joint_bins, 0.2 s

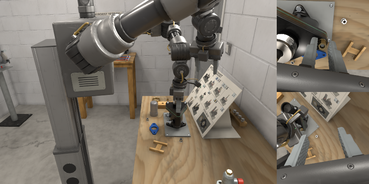R joints 124 34 -110 121 -55 8 -49, 509 -137 384, 27 33 -91, 77 -64 0, 56. L joints 94 -6 -112 96 -67 2 -11, 439 -26 149, 1 0 -100, -38 -92 0, 21. Torso joints 899. Base. Camera 155 -852 630, 9 91 -41, 99 -12 -3

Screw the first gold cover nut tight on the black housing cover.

130 128 129 128 127 130 128 129 127 129 133 129 123 128 213 49 124 128 128 128
